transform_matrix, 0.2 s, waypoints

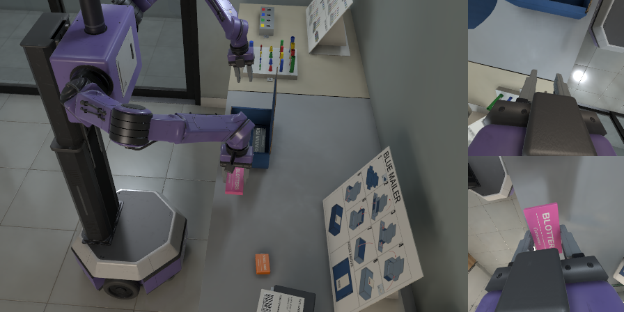R 502 -265 108, -2 -1 -100, 100 1 -2, 54. L 503 242 128, 17 -1 -99, -98 3 -17, 36. Base. Camera 552 -1224 1175, -4 70 -71, 100 7 2
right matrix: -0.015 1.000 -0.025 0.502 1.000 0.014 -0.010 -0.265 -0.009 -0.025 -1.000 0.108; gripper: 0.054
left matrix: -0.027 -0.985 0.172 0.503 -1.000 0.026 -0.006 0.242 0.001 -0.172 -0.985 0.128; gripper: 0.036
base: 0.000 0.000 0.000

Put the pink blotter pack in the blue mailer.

right matrix: -0.006 1.000 -0.027 0.505 1.000 0.006 0.000 -0.177 0.000 -0.027 -1.000 0.106; gripper: 0.044
left matrix: -0.027 -0.985 0.172 0.503 -1.000 0.026 -0.007 0.243 0.002 -0.172 -0.985 0.128
